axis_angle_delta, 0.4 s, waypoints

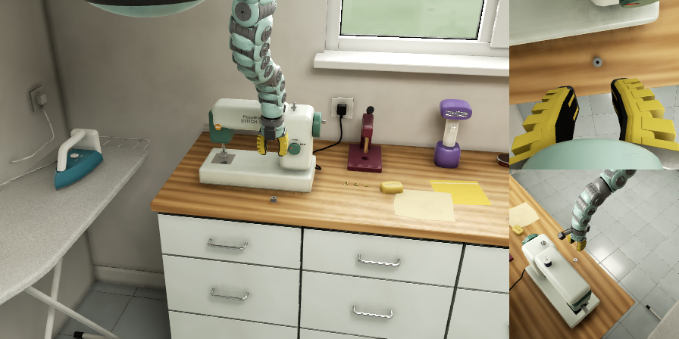R 429 182 182, 10 11 -99, 71 -70 -1, 36. Camera -423 -1009 866, 49 74 -46, 83 -55 -1

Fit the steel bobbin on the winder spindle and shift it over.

position: 0.0 -0.1 -10.1; gripper: 3.5
